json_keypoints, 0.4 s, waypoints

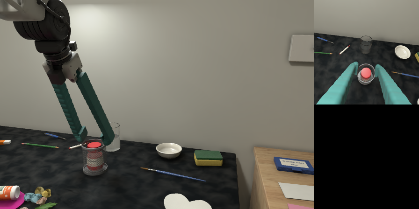R 968 11 127, 50 0 -87, 0 -100 0, 70. Camera 241 -391 452, 94 24 -26, 25 -97 1
{"arm": {"points": [908.7, 10.8, 230.6, 968.4, 55.8, 126.6, 968.6, -33.9, 126.5]}}

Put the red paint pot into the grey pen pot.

{"arm": {"points": [903.6, 11.2, 260.5, 963.3, 56.0, 156.3, 963.4, -33.6, 156.4]}}
